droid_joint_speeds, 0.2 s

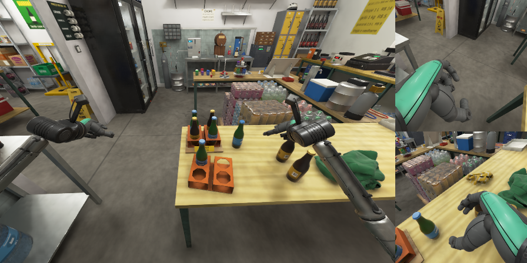R joints 11 40 -2 123 11 -80 97, 535 -335 255, 63 30 -72, 44 -90 0, 59, tips 14 10 124, 24 83 125, 6 83 125, -10 40 66, -21 39 59. L joints 16 54 -5 111 34 -65 85, 562 351 249, 48 -43 -76, -66 -75 0, 25, tips 17 -19 106, 17 -75 107, 6 -44 74, -10 -40 66, -21 -39 59. Torso joints 342. Base. Camera 105 -3 593, 79 -3 -61, -4 -100 0

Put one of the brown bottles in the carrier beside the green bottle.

[-0.28, 0.31, 0.63, -0.44, 0.79, 0.64, -0.60, 0.39, 0.000, 0.000, 0.000, 0.000, 0.000, 0.000, 0.000, 0.000, 0.000, 0.000, 0.000, 0.000, 0.000, 0.000, 0.000, 0.00, 0.00, 0.00, 0.00, 0.00, 0.00, 0.00, 0.73, 0.000, 0.000, 0.000, 0.000, 0.000, 0.000, 0.000, 0.000, 0.000, 0.000, 0.000, 0.000, 0.000, 0.000, 0.000, -0.001, 0.000, 0.000, 0.00]
